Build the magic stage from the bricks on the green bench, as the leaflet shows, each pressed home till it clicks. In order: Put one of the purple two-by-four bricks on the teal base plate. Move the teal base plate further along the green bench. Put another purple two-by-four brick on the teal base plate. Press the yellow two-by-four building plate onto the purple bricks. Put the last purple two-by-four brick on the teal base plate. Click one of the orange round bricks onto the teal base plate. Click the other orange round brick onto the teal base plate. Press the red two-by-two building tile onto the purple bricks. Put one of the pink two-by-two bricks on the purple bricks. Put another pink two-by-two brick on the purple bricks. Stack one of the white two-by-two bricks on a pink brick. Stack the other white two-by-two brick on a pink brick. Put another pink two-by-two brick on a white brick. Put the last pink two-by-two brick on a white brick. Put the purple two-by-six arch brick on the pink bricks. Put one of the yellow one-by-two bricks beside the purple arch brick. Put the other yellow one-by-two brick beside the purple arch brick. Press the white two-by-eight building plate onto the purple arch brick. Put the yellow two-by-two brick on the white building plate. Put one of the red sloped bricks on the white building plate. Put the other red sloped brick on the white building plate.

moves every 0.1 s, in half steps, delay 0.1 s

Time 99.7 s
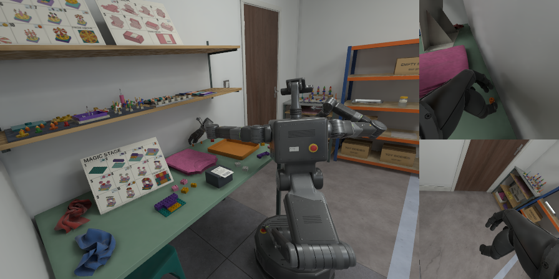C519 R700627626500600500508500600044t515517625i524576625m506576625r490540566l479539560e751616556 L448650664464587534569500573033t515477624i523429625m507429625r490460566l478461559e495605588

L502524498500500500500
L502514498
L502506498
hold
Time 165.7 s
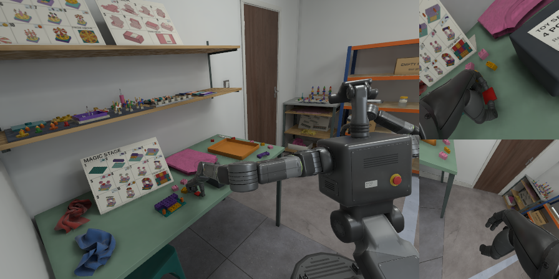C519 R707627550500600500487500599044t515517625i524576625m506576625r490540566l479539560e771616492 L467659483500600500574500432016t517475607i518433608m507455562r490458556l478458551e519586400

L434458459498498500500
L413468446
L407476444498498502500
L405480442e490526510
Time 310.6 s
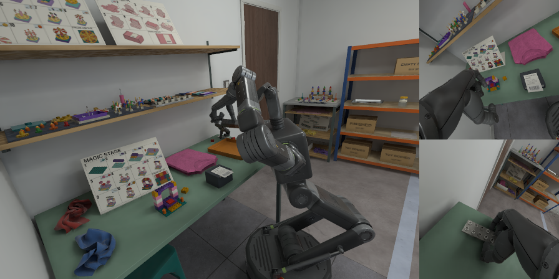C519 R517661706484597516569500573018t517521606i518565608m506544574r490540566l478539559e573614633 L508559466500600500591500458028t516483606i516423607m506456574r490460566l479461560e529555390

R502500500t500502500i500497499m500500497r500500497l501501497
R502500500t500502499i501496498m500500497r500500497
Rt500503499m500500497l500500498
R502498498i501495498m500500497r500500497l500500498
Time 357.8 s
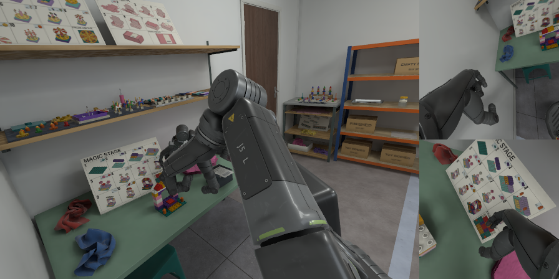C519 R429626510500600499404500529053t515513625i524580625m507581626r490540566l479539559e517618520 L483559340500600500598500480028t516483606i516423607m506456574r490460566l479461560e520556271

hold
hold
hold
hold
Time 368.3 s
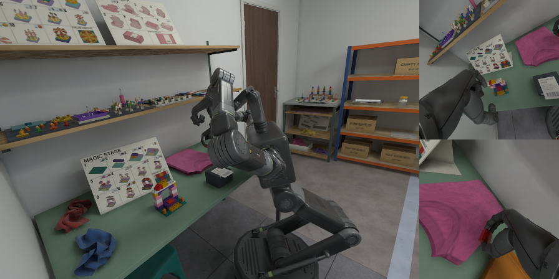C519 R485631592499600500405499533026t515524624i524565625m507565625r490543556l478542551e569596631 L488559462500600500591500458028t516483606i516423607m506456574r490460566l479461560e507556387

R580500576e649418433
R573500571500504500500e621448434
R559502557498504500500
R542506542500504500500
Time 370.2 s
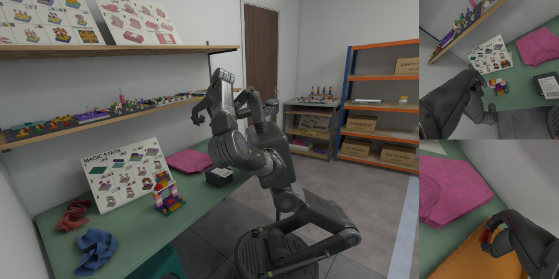C519 R505635611499600500407499537026t515524624i524565625m507565625r490543556l478542551e606576614 L488559462500600500591500458028t516483606i516423607m506456574r490460566l479461560e507556387

B506514507
B510525513
B514536519
B518545524
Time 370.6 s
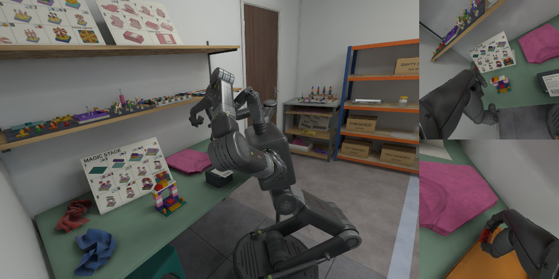C519 R498635603499600500406499534026t515524624i524565625m507565625r490543556l478542551e601576609 L486559453500600499592500460028t516483606i516423607m506456574r490460566l479461560e507556380

B520552527
B522556530
R500498502500502500500 B523560532
B523560532
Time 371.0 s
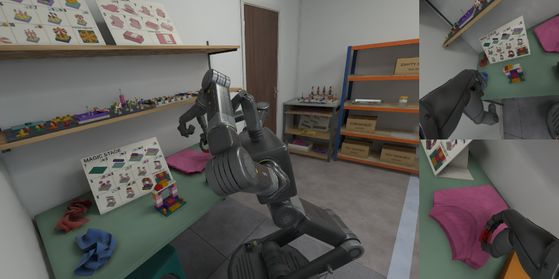C519 R478634573499600500403499526026t515524624i524565625m507565625r490543556l478542551e581576589 L478559422500600500595500468028t516483606i516423607m506456574r490460566l479461560e506556353

R500498498 B522558530
B521555528
B519549525
B516540521
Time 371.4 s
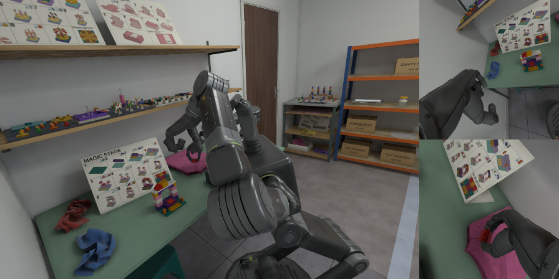C519 R460634539499600500402499518026t515524624i524565625m507565625r490543556l478542551e561576565 L473559389500600500597500477028t516483606i516423607m506456574r490460566l479461560e507556323

B512530517
B508520511
hold
Rt503525492
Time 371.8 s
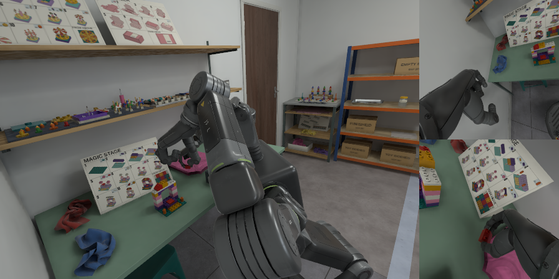C519 R453634522499600500401499513026t515524624i524565625m507565625r490543556l478542551e550576551 L472560373500600500598500481028t516483606i516423607m506456574r490460566l479461560e510556307

hold
hold
hold
hold
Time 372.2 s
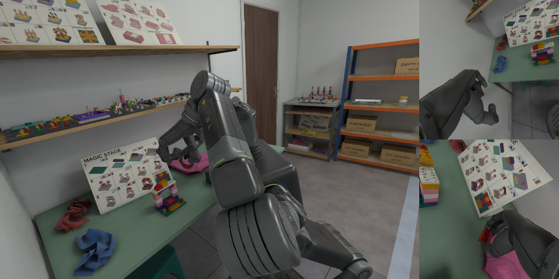C519 R453635524499600500401499514026t516524624i524566625m507565625r490543556l478542551e550576550 L473559375500600500598500481028t516483606i516423607m506456574r490460566l479461560e510556306

hold
hold
hold
R500474498500506500500
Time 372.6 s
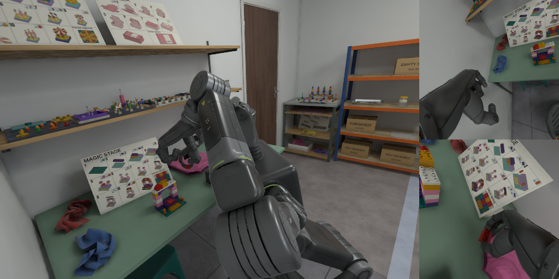C519 R453634524499600500401499514026t516524624i524566625m507565625r490543556l478542551e550576550 L473559374500600500598500481028t516483606i516423607m506456574r490460566l479461560e510556306

R498450490500514500500
R486434463500522500500
R477436435500526500500
R473456429500524500500
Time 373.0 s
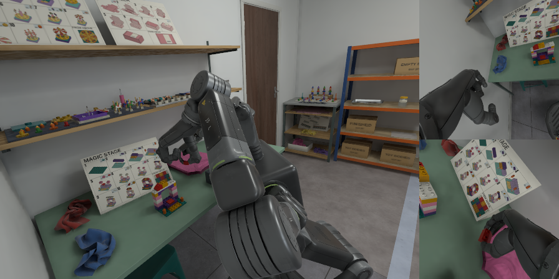C519 R451625519499600500403499524026t516524624i524566625m507565625r490543556l478542551e547575551 L473559375500600500598500481028t516483606i516423607m506456574r490460566l479461560e510556306

R475478437500520500500
R477490443500516500500
R479490445500514500500e369568518
R484492457500514500500e394546507
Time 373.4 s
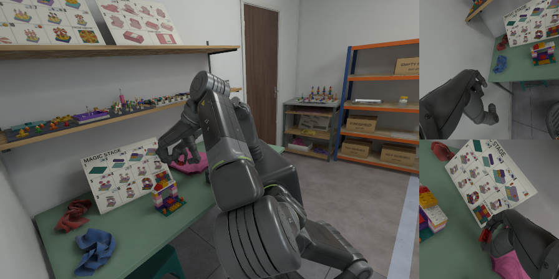C519 R446620507499600500407499537026t516524624i524566625m507565625r490543556l478542551e527577556 L473559374500600500598500481028t516483606i516423607m506456574r490460566l479461560e510556306

R486496467500512500500e440492493
R489496470500508500500e475436479
R490496466500506500500
R490496466500508500500
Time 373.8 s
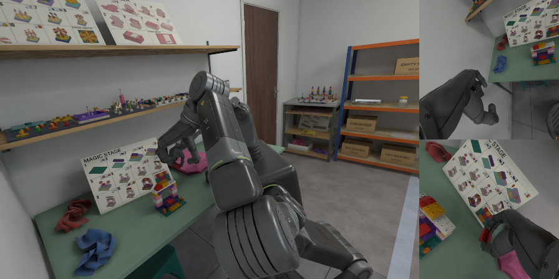C519 R443620500499600500410499544026t516524624i524566625m507565625r490543556l478542551e512578555 L472559375500600500598500481028t516483606i516423607m506456574r490460566l479461560e509556306

R491498468500508500500
R489498468498508500500
R484498459498510500500
R475496431500520502500e432410417
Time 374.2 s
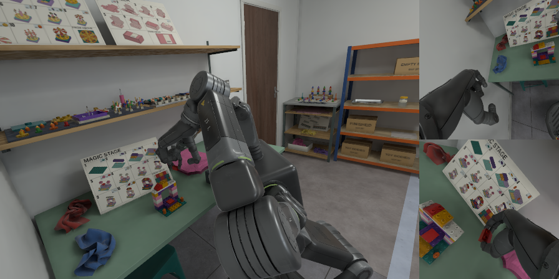C519 R441620494499600500413499549026t516524624i524566625m507565625r490543556l478542551e508563548 L473559374500600500598500481028t516483606i516423607m506456574r490460566l479461560e510556306

R468502411500526502500
R468514411500524500500e405436398
R477522437498518500500e421482434
R491528470498510500500e441516479
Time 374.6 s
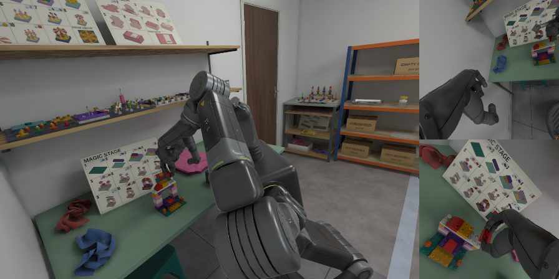C519 R435622478499600501422498562026t516524624i524566625m507565625r490543556l478542551e492546529 L472559374500600500598500481028t516483606i516423607m506456574r490460566l479461560e510556306

R500524494e464528502
R502512504498502502500e484520509
hold
R502498500
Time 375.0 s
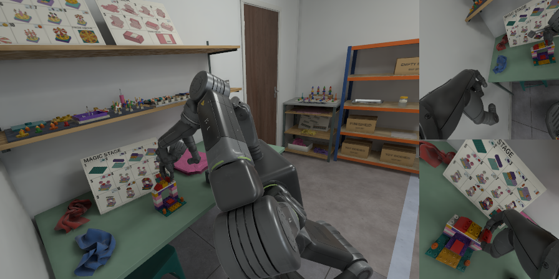C519 R434626476498600500424498565026t516524624i524566625m507565625r490543556l478542551e483549527 L473559374500600500598500481028t516483606i516423607m506456574r490460566l479461560e510556306

hold
Rt502524493i498488496
hold
R504498502
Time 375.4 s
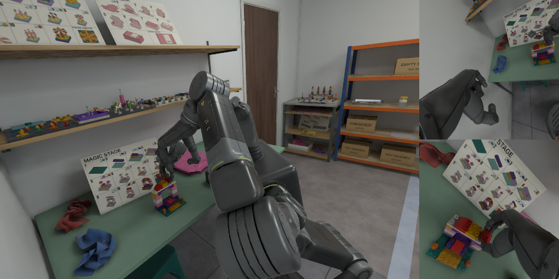C519 R434626476498600500424498565026t516524624i524565625m507565625r490543556l478542551e483550527 L472559374500600500598500481028t516483606i516423607m506456574r490460566l479461560e510556306

hold
R504496502
hold
hold
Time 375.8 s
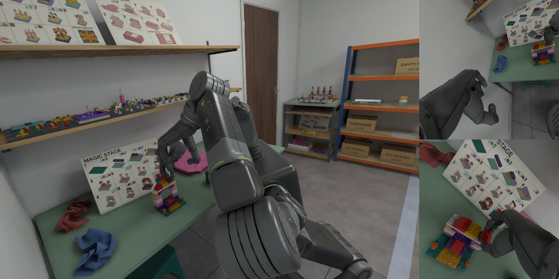C519 R434626476498600500424498565026t516524624i524565625m507565625r490543556l478542551e484550527 L472559374500600500598500481028t516483606i516423607m506456574r490460566l479461560e510556306

hold
R498500498500500498500
R494500494
R494500494500498498500
R496500496
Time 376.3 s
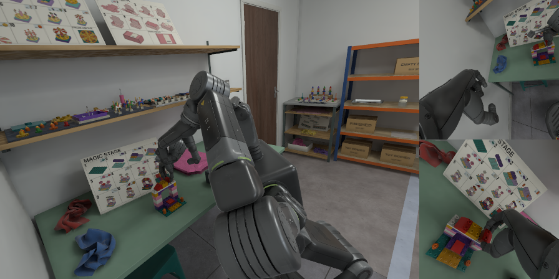C519 R433626475499600500424499565026t516524624i524565625m507565625r490543556l478542551e483549527 L472559374500600500598500481028t516483606i516423607m506456574r490460566l479461560e510556306

R498504498
R500508500
R502510500
R504508500
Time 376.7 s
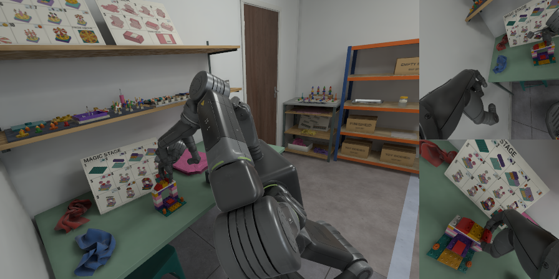C519 R433627475500600500423500564026t516524624i524565625m507565625r490543556l478542551e482550526 L472559374500600500598500481028t516483606i516423607m506456574r490460566l479461560e510556306

R504510500
R502516500
R502520500
R502524500
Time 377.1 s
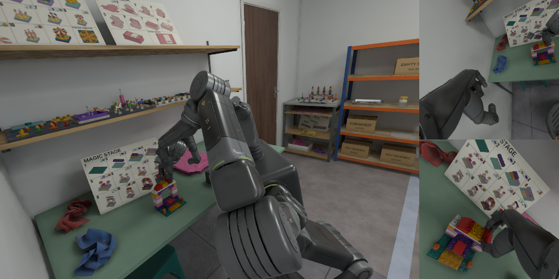C519 R433628475499600500423499564025t516524624i524565625m507565625r490543556l478542551e482550526 L473559374500600500598500481028t516483606i516423607m506456574r490460566l479461560e510556306

hold
hold
R502506502
R502500502
